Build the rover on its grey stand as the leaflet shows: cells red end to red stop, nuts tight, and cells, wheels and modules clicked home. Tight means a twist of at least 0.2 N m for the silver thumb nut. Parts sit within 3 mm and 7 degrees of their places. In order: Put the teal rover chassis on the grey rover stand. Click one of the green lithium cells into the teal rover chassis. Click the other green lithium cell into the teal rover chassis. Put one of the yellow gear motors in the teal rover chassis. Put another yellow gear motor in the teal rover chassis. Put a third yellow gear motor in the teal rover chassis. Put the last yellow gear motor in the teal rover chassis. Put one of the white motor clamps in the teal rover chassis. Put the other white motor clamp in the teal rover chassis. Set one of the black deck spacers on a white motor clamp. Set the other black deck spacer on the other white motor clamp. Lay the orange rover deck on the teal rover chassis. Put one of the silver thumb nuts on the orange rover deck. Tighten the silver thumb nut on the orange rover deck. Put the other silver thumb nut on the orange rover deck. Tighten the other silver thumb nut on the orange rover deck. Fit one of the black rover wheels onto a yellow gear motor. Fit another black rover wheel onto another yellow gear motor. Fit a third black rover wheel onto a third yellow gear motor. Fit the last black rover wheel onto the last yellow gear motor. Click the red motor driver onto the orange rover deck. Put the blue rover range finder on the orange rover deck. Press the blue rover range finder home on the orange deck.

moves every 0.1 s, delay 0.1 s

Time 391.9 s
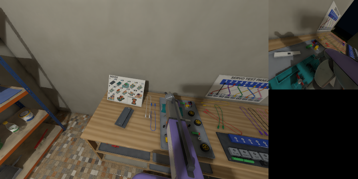C541 R601707418497598517598500518057t515496622i516598620m506536587r492531578l482532570e571654376

R500522499
R501513499
hold
hold
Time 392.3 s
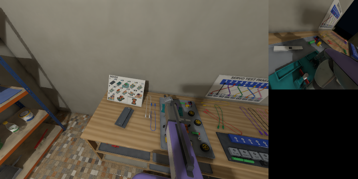C541 R601715419497598517598500518057t515496622i516598620m506536587r492531578l482532570e571660376

Rt500501500i500498500
Rt500505500i500495501
Rt500508500i500493502
Rt500510500i500506499
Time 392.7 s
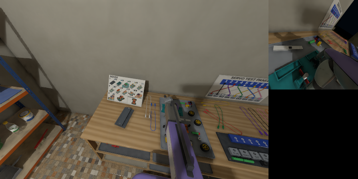C541 R601715418497598517598500518052t515499622i516596621m506536587r492531578l482532570e571660376

Rt500503501i500502500m500500499
Rt500510501i500491502m500499496r500499496l501499497
Rt501518500i501481503m500498496l501499496
Rt501523498i501478503m500498496r500499496l502499496
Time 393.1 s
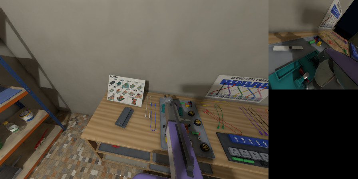C541 R601715418497598517598500518046t515504623i515595621m506535585r492531576l482532569e571660376

Rt501525497i501478502m501498496r500499496l502500496
Rm501498496r500499496l502500496
Rm500499496r500499496l501499496
Rt500524497m500499496r500499496l500499496
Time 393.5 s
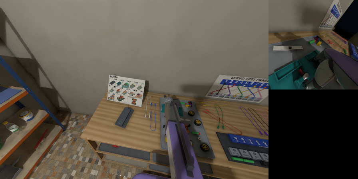C541 R601715418497598517598500518043t516506623i515595621m507533580r492529572l484531563e571660376

Ri501478502m500499496r500499496l500499496
Rm500499496r500499496
R498493499m500499496r500499496l501501498
R495480498500498501500
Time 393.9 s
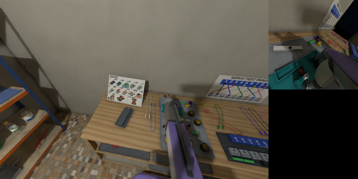C541 R601715418497598517598500518042t515506623i515595621m507532575r492528567l483530559e571659376

R481474494500493501500t502523497m500500497r500500497l500501499
R459476487500486500500
R441482482500481500500
R434484480500478500500m500501498r500501498
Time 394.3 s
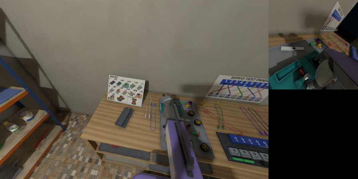C541 R589706415495598517595500531042t514506622i515595621m507532572r492528565l483531557e561651368

R435485481501478500500
R436485481501478501500
R435485481500478501500
R434484481500478501500
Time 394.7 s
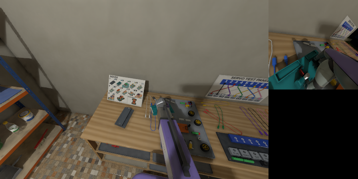C541 R563701408490598515582499558042t514507622i515595621m507532570r493529564l483531557e545646354

R434484481500478501500
R434485482500477501500
R434485482500477501500
R434485482500478501500
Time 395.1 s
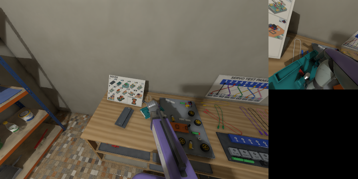C541 R536695400487598511560499580042t515507622i515595621m507532570r493529564l483531557e531641343

R435486482500478502500
R434489483500476502500
R435493486500475501500
R437499491500475501500
